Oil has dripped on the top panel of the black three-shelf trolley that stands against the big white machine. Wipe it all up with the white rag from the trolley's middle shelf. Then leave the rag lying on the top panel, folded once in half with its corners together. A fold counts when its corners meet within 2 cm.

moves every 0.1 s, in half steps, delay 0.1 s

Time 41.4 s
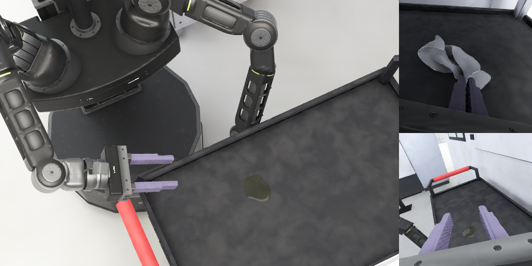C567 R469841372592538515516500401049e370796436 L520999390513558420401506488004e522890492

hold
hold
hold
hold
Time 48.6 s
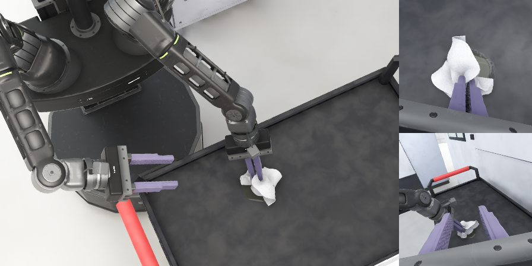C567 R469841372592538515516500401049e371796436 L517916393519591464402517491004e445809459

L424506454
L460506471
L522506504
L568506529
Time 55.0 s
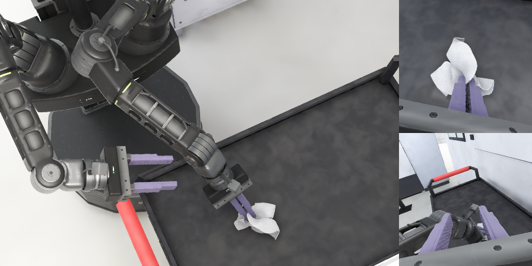C567 R469841372592537515516500401049e371796436 L514916368545581462417522448004e421837446

L564508555502500502500
L567508557
L566508555
L548508546502500500500
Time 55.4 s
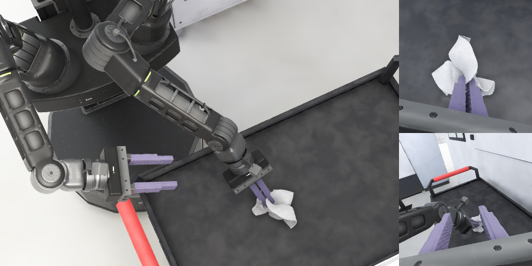C567 R469841372592537515516500401049e371796436 L528916378545581462417522449004e430829446

L494508521
L445508494
L422508482
L418508478
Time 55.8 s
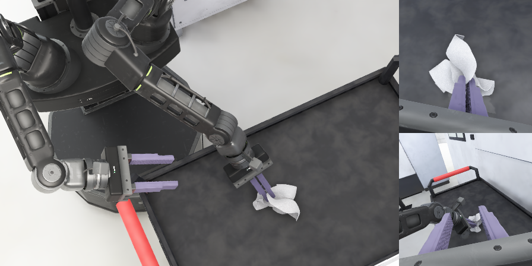C567 R469841372592538515516500401049e371796436 L524916380545581462417522449004e430827448

L420508478
L437508489
L489508519
L540508545
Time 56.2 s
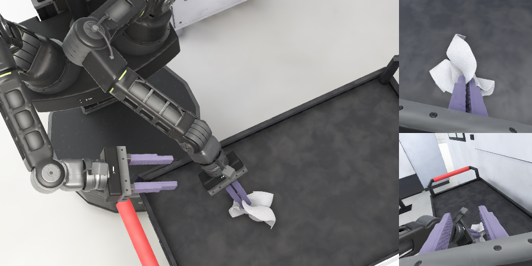C567 R469841372592537515516500401049e371796436 L510916376545581462417522449004e417831451

L565508557
L567508559
L567508559
L548508548
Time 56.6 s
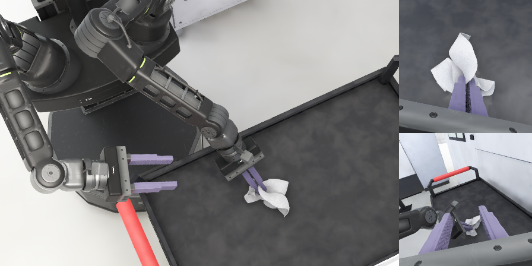C567 R469841372592537515516500401049e371796436 L523916387544581462417521449004e426823452

L494508521
L445506494
L420506482
L418508480
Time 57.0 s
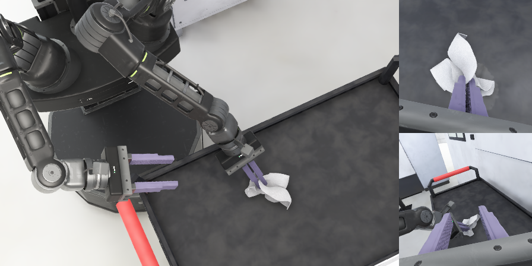C567 R469841372592538515516500401049e371796436 L519916389545581462417522449004e427820454

L420508480
L439508489
L491508517
L539508543
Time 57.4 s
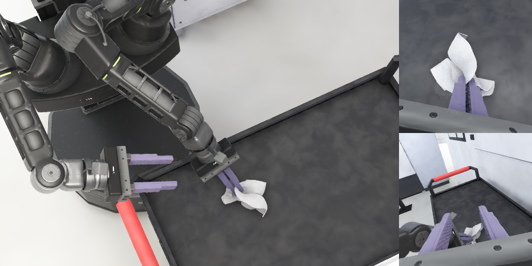C567 R469841372592537515516500401049e371796436 L505916385545581462417522449004e413826457

L565508557
L567508559
L565508559
L558508552
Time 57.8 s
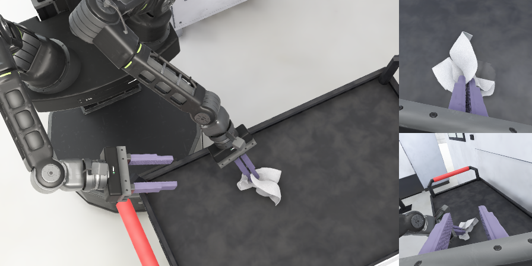C567 R469841372592537515516500401049e371796436 L518916396544581462417522449004e424817458

L535508533
hold
hold
hold
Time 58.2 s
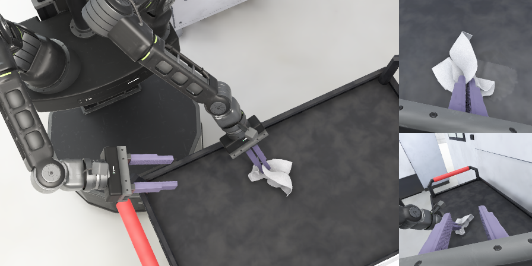C567 R469841372592537515516500401049e371796436 L524916400544581462417522449004e433812459

L500500502500500500500
L500500502502500500500e508494503
Le519488507
L500498506e519484511
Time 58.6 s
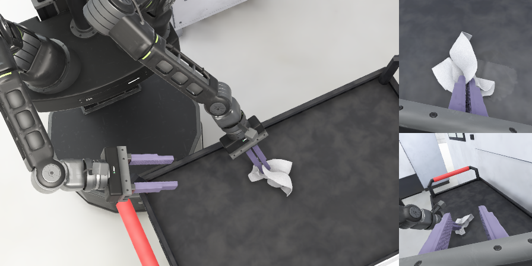C567 R469841372592537515516500401049e371796436 L524916400544581462417522449004e434811459

L501476508e491494509
L501446510498498500500
L505426514490492501500
L513422513480486504500
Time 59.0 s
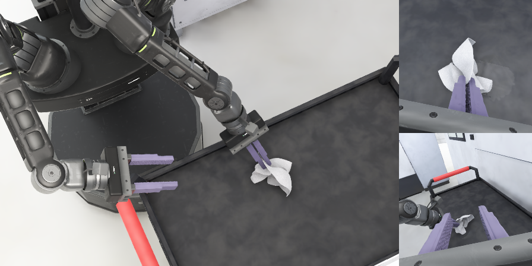C567 R469841372592537515516500401049e371796436 L524908402545581462417521448004e432809463

L521430510472482504500
L527444512466480505500
L529452512464478507500e560448570
L527460514465478509500e538470547
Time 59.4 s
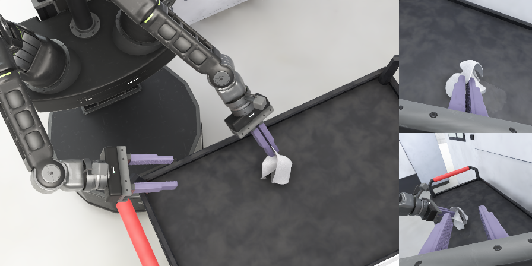C567 R469841372592537515516500401049e371796436 L529894404548573451426504433004e435799474

L525464514465480509500e503494514
L527464512463482509500e481508489
L527460510463482509500e485508487
L527456512463480513500e500498500
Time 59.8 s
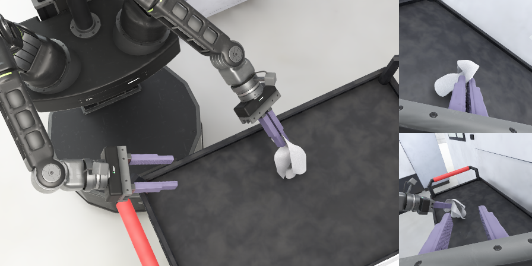C567 R469841372592538515516500401049e371796436 L535886407551561440437479425004e438796480

L525450510465482519500e518484527
L523448508469482520500e534476550
L514458505481486517500e536476557
L508470503493492513500e536480555
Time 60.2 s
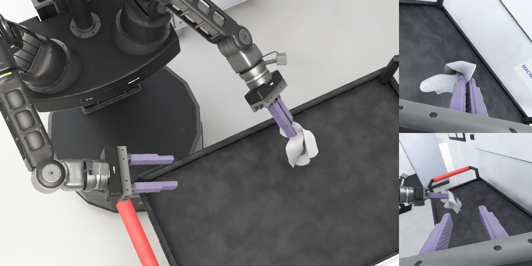C567 R469841372592537515516500401049e371796436 L541875408552553433453453425004e442793486

L504474500497494510500e541484559
L502476500497494510500e549486566
L508460501494494506500e558490580
L512454503492494507500e573498591
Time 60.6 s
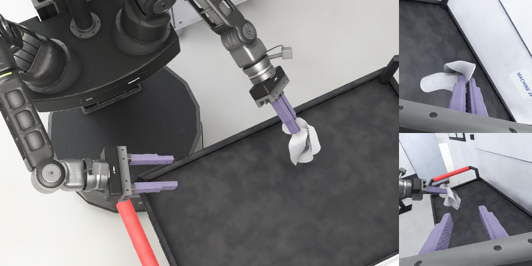C567 R469841372592537515516500401049e371796436 L542869408551555434460447425004e452789500

L504480502499494512500e582508580
L496492498505496514500
L490488497509498511500
L492482497509496509500
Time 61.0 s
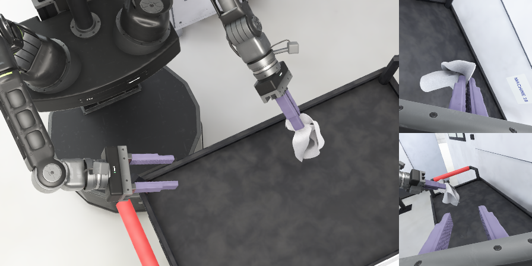C567 R470841372592538515516500401049e371796436 L543865408548560436468445423004e468790517

L494478496507496512500
L496478496507496512500
L496476496507496512500
L494462494513494519500
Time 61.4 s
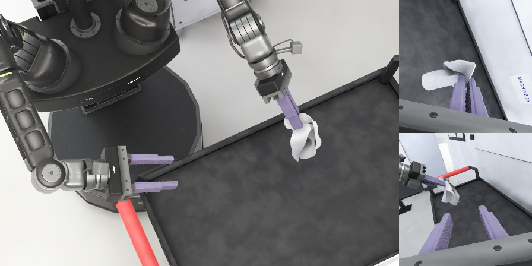C567 R469841372592538515516500401049e371796436 L542861407545568442475447419004e472791518

L489446491522492526500
L487442491524490528500
L489450493522490524500
L492460495517492519500e545520454
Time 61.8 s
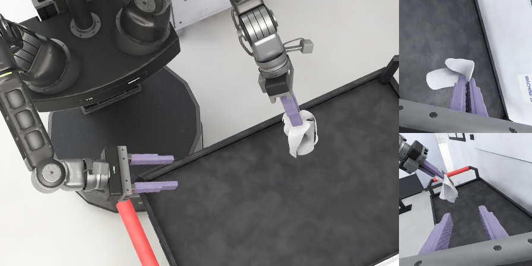C567 R469841372592538514516500401049e371796436 L540850405533584456489457410004e481794513

L494470496513494513500e531516460
L492474497511494509500
L496476498511494509500
L498484500506496506500
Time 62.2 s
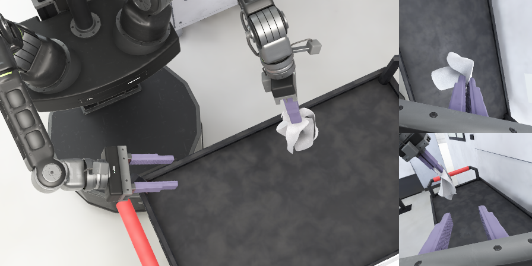C567 R469841372592538514516500401049e371796436 L538844404526591467498466406004e489798505

hold
L498498502
hold
hold
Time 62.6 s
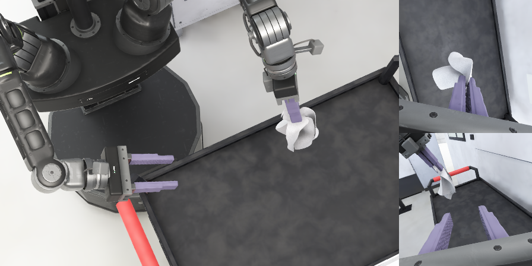C567 R469841372592538515516500401049e371796436 L538843404525592469499468405004e491799502

hold
hold
hold
hold
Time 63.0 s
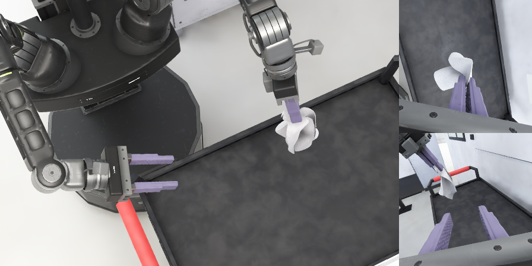C567 R469841372592538515516500401049e371796436 L538843404525592469499468405004e491799502

hold
hold
hold
hold
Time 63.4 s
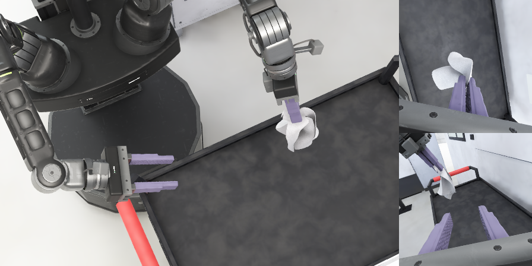C567 R469841372592538515516500401049e371796436 L538843404525592469499468405004e491799502

hold
hold
hold
hold
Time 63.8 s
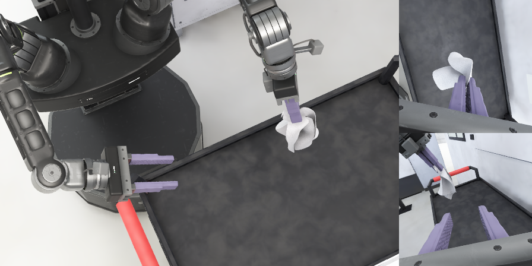C567 R469841372592538515516500401049e371796436 L538843404525592469499468405004e491799502

hold
hold
hold
hold
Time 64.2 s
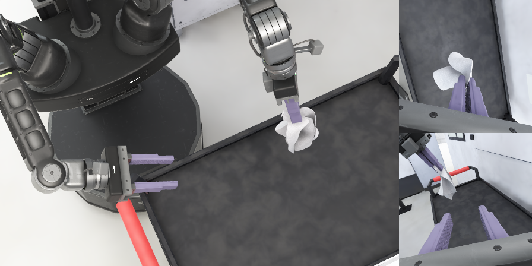C567 R469841372592538515516500401049e371796436 L538843404525592469499468405004e491799502

hold
hold
hold
R500500504 L498498502502504500500
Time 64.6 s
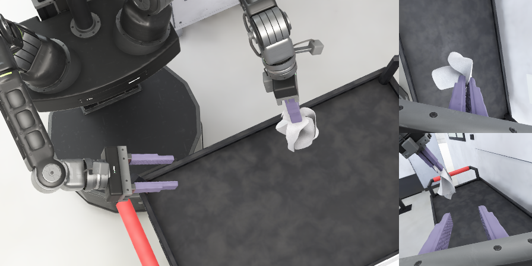C567 R469841372592538515516500401049e371796436 L538843404525592469499468405004e491799502

R513510515500502498500 L498498502506522494500
R528520526502504494500 L498498500511540485500
R535524531501504492500 L498498502513546483500
R535524531499504492500 L496498502513548483500
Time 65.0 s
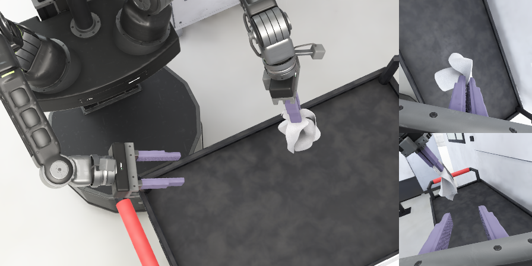C567 R474845376593535513514500401049e371796437 L538843403525592469477474406004e491800501

R534524529500504494500 L498498502513550483500
R534524529502504494500 L498498502513550483500
R535526531501504492500 L498498502513548483500
R533524532499504492500 L498498502513548483500
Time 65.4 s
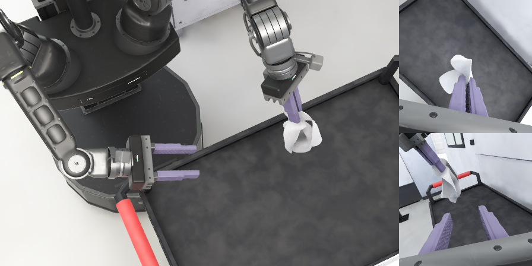C567 R482851382595530511511500401049e372796438 L538843404525592469441489420004e492800502

R532522530499502492500 L498498502513548483500
R534524529502502494500 L496498500513548483500
R534524529502504494500 L496498500515550483500
R533524532499504492500 L498498502515550483500
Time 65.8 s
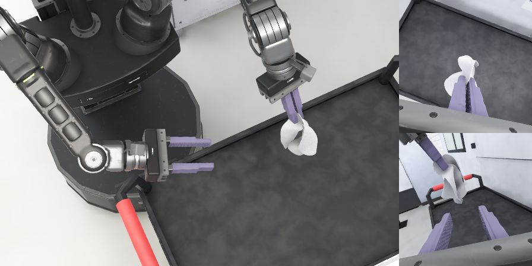C567 R491856389597525509509500400049e376796437 L538843403525592468415505448004e492800502

R532524530499504492500e530508502 L498498502513548485500
R534524529501504492497 L498498502513548485500
R534524529501504492500 L498498502513550483500
R532524530501504492500 L496498500513550483500
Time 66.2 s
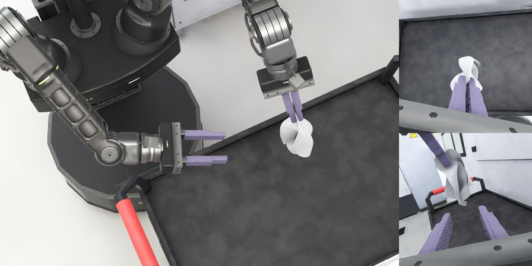C567 R499862395598519506506500400049e382798438 L539843404524592469403520485004e493801502

R533522532501504492500 L496498500513548483500
R532522530499502492500 L498498502513548483500
R532522530499502492500 L498498502513548483500
R530522528501504492500 L498498500513544485500
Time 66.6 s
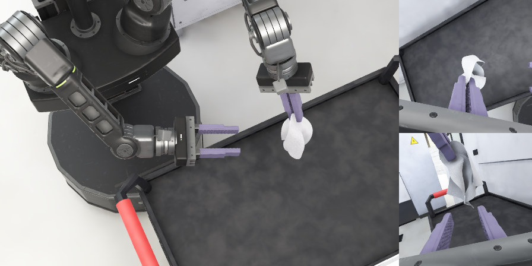C567 R507868401599513504504500400046e389801437 L539843404524592469408532524004e493801502

R524518522 L496498500509536487500
R517512517500502496500 L496496502507528491500
R507504512 L496496502504514496500
R500500504 L496498500502504498500
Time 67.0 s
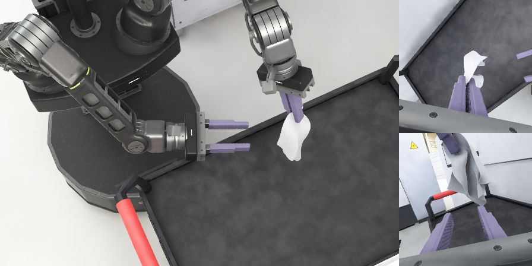C567 R512872406600509502502500400046e395804437 L539843404524592469420537548004e494802502

hold
hold
hold
L498498502
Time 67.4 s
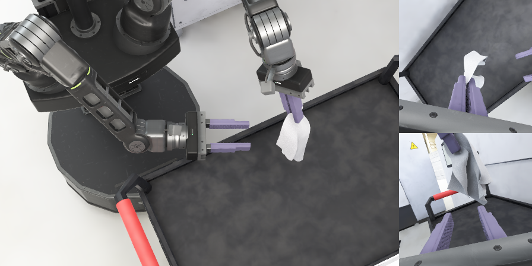C567 R512872406600509502502500400046e396804437 L538843404524592469421537549004e494802502

hold
L496498504
hold
hold
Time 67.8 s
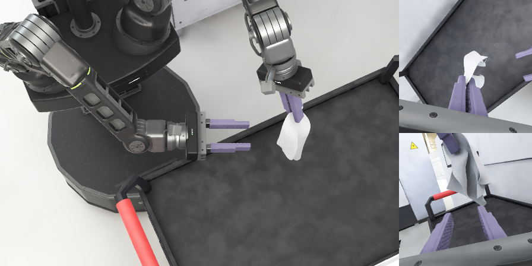C567 R512872406600509502502500400046e396804437 L538843404524592469421537549004e494802502

hold
hold
hold
hold
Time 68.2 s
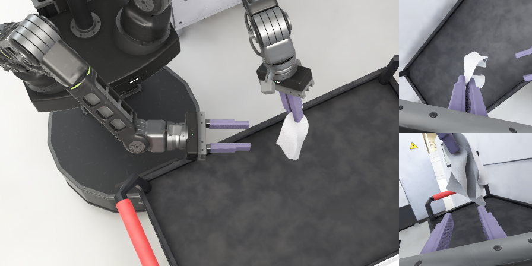C567 R512872406600509502502500400046e396804437 L538843404524592469421537549004e494801502

hold
hold
hold
hold
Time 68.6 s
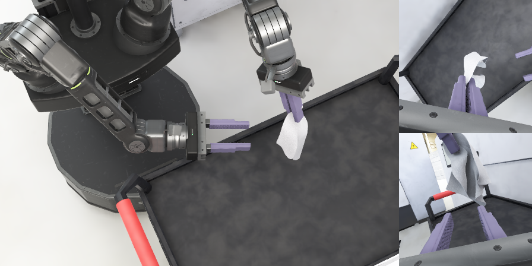C567 R512872406600509502502500400046e396804437 L538843404524592469421537549004e494801502

hold
hold
hold
hold
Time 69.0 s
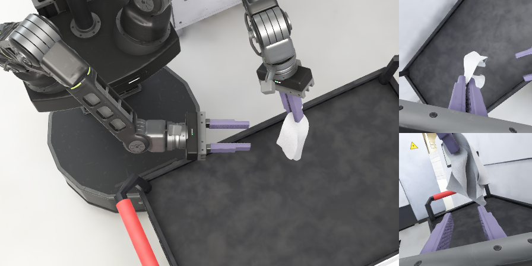C567 R512872406600509502502500400046e396804437 L538843404524592469421537549004e494801502

hold
hold
hold
hold
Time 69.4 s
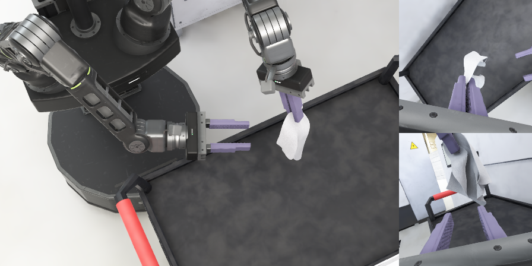C567 R512872406600509502502500400046e396804437 L538843404524592469421537549004e494801502

hold
hold
hold
hold
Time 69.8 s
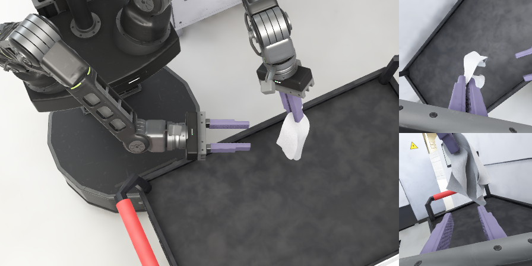C567 R512872406600509502502500400046e396804437 L538843404524592469421537549004e494801502

R496496500 L496496500
R496486500e506488504 L496484500e504490500
R498470500e506472504 L496468500e504472502
R498456504e502460500 L498456502e502462500
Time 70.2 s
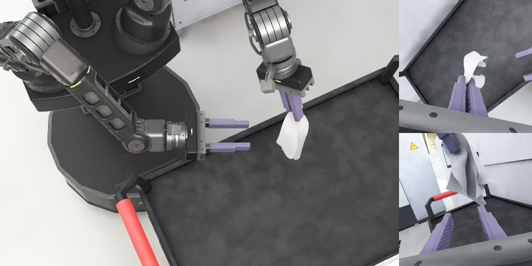C567 R512869406600509502502500400046e396803437 L538840404524592469421537549004e494801502

R496448502e496456500 L498448502e502460498
R496448500e496456500 L496448500e502460496
R498452500e500458500 L496454500e502460498
R498462500e504462498 L498462500e500460500
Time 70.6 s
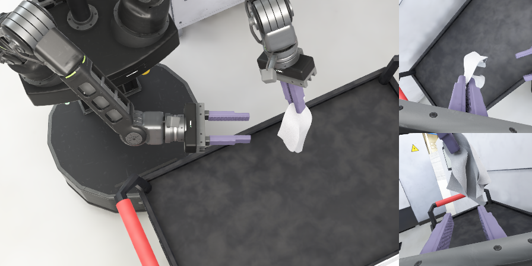C567 R512859406600509502502500400046e395793438 L538829404524592469421537549004e494791502

R498474502e510470495 L498472500e500462504
hold
L496496502
R496498500
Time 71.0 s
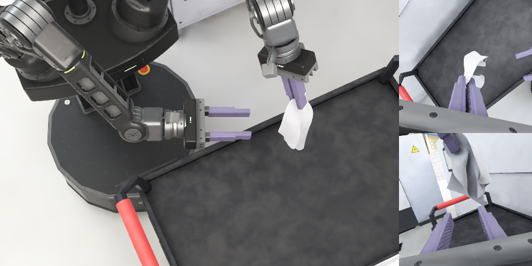C567 R512854406600509502502500400046e396786437 L538825404524592469421537549004e495784502

hold
hold
hold
hold
